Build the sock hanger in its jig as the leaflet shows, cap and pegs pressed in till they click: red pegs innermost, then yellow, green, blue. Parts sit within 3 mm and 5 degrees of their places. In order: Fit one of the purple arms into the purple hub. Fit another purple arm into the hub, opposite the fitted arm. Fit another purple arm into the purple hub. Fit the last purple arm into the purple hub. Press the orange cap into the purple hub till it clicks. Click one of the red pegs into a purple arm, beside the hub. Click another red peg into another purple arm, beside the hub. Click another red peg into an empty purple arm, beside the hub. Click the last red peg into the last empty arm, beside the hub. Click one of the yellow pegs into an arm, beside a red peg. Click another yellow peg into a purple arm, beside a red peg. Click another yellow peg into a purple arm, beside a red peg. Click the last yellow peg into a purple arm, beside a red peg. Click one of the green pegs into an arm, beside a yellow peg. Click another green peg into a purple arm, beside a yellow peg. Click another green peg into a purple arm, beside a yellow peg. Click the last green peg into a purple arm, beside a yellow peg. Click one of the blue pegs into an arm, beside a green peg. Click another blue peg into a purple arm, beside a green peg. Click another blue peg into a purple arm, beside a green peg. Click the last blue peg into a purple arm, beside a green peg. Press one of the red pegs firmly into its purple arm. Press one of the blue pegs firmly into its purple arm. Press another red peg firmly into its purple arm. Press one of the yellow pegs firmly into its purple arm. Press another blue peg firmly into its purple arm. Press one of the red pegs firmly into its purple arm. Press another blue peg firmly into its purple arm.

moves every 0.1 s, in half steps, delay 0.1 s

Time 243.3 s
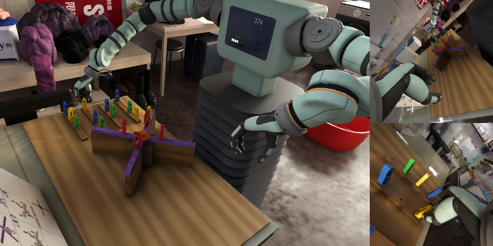C534 R405657519500600500421500439006t513526604i513551605m506537556e469572573 L545590364500600501585500447031t512482604i518439605m504438605e632548372

R503474500500498500500m500500498
R508452491500494500500t501507498i501493498m500501498
R517434480500486500500
R531426461500474500500t501506498
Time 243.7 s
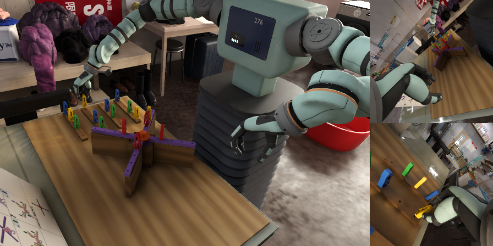C534 R405651518500600500422500437006t513526604i513551605m506537553e469568575 L544590364500600501585500447031t512482604i518439605m504438605e632548372

R543424444500462500500
R549430434498454499500i501494498m500500501
R553438427500450497500
R557444422500446497500
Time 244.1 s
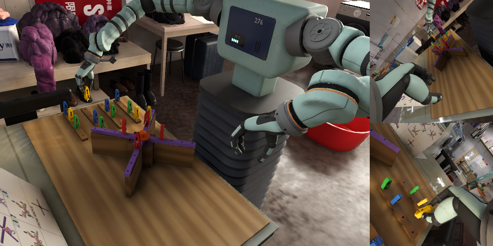C534 R414636507499600500441500419007t513525604i513551605m506538553e468559577 L545590364500600501585500447031t512482604i518439605m504438605e632548372

R558448421498444499500e484494473
R559454419498444499500
R562456419500444497500t500506499
R563460417500442497500
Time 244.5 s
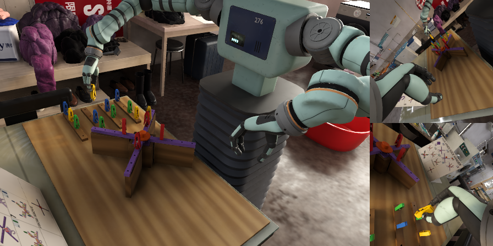C534 R426625489499600500479500402006t513526604i513551605m506538553e465557571 L544589364500600501585500447031t512482604i518439605m504438605e632548372

R562462416500442500500
R560466415500442500500
R560470415498442499500
R562474416498442499500
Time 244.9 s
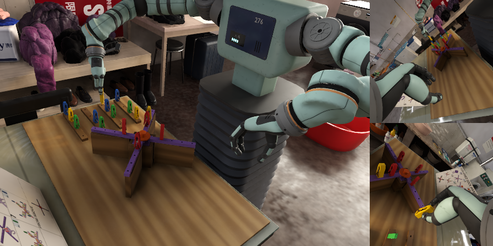C534 R440617470499600501524501403007t513525604i513551605m506538553e460561558 L545590364500600501585500447031t512482604i518439605m504438605e632548372

R563478417500442500500
R565482416500440500500
R563486415500440500500
R563494415500442500500
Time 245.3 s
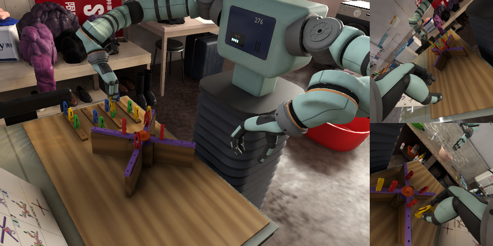C534 R453613451499600500565501424007t513525604i513551605m506538553e457565536 L545590364500600501585500447031t512482604i518439605m504438605e632548372

R563502415500442500500
R562512416499442502500
R558526423499446502500
R548548438499456502500
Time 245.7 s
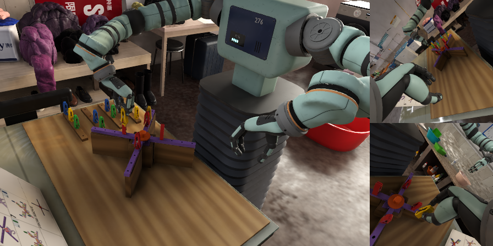C534 R467614431500600500592500461007t513525604i513551605m506538553e463566508 L545590364500600501585500447031t512482604i518439605m504438605e632547372

R535562456499468502500
R520554480499484502500
R507536495
R499520504
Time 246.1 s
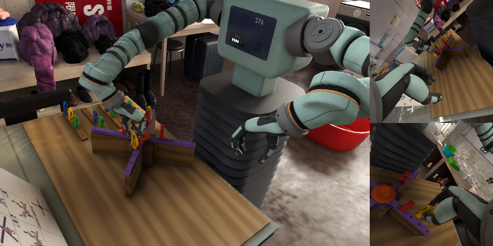C534 R475626420500600500599500486007t513525604i513551605m506538553e476570488 L545590364500600501585501447031t512482604i518439605m504438605e632547372

R498508506
R499502504
hold
R503498503
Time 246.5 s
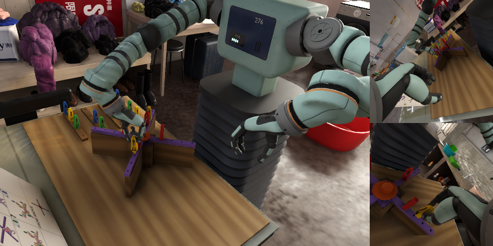C534 R475630420499600500599500485007t513525604i513551605m506538553e478571487 L545590364500600501585500447031t512482604i518439605m504438605e632547372

hold
hold
hold
R499496504500498500500
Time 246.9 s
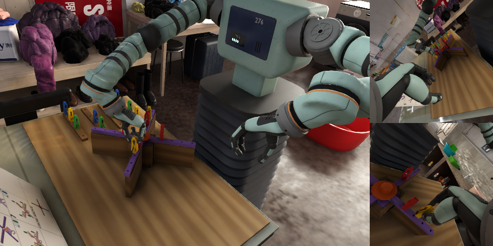C534 R475630420499600500599501485007t513525604i513551605m506538553e478571487 L545590364500600501585501447031t512482604i518439605m504438605e632547372

hold
R502500504500502503500
R502504507
R502504507499502502500
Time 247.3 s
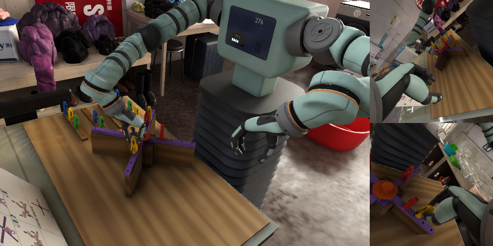C534 R475630420498600500599502485007t513525604i513551605m506538553e478571487 L545590364500600501585501447031t512482604i518439605m504438605e632547372

R500502506
R499502504
R500502503
Rt501507498i500495499
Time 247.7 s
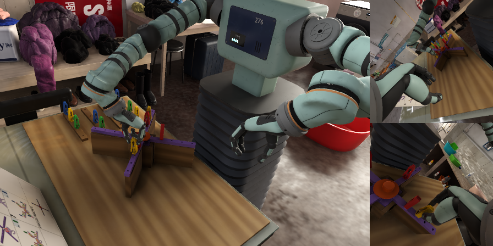C534 R475632421498600500599502484007t513525604i513551605m506538553e478572488 L545590364500600501585501447031t512482604i518439605m504438605e632547372

hold
hold
hold
hold
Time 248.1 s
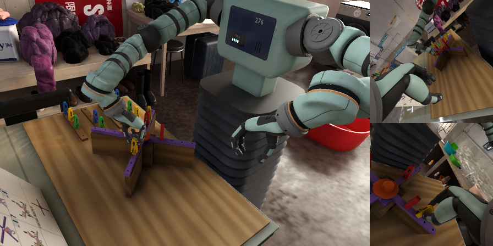C534 R475632421498600500599502484006t513526604i513552605m506538553e478572487 L545590364500600501585501447031t512482604i518439605m504438605e632547372

R500498506
R499498507
hold
hold
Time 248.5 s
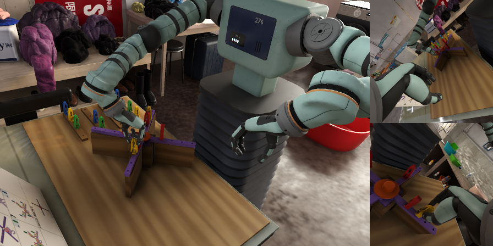C534 R475632421498600500599502484006t513526604i513552605m506538553e478572488 L545590364500600501585501447031t512482604i518439605m504438605e632547372

R502498504
hold
R500500503502498501500t501512496i502487495m500499501
R499504504503496503500t502521492i504478491
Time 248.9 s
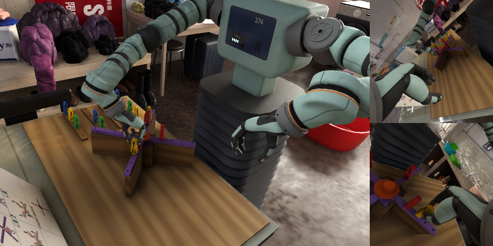C534 R475632421498600500599502484006t513526604i513552605m506538553e477572488 L545590364500600501585501447031t512482604i518439605m504438605e632547372

R500506503503496503500t503526489i505474488
R502508504m500500499
R500512506t503526488
R499514504
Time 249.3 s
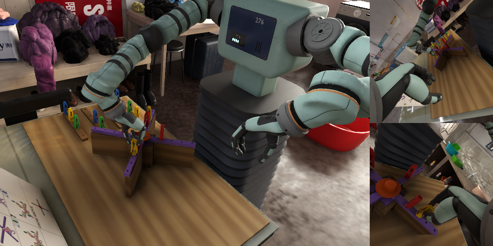C534 R475633421497600501599504487004t513527604i513550605m506537554e480572485 L545590364500600501585501447031t512482604i518439605m504438605e632547372

R499514504
hold
hold
hold
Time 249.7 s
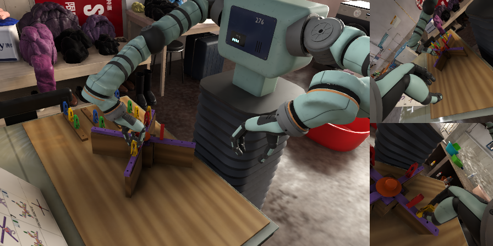C534 R475634421497600501599503487004t513528603i513551605m506537553e481572484 L545590364500600501585501447031t512482604i518439605m504438605e632548372

R500504506t501513496i502486495
R499500504t500500501i500499500
R498498506t500499500i500501500
R500492506t500499500i500502500
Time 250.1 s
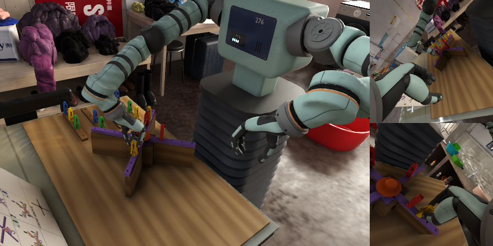C534 R475634421497600502599504487006t513525604i513552605m506537553e481572484 L545590364500600501585501447031t512482604i518439605m504438605e632548372

R500480506t500499499i500502500
R500464506500502500500t500498500i500502500e481482510
R492448512500508500500t500496500i500505500m500500503e465474525
R481440526498518499500i500504500m500500505e451482548
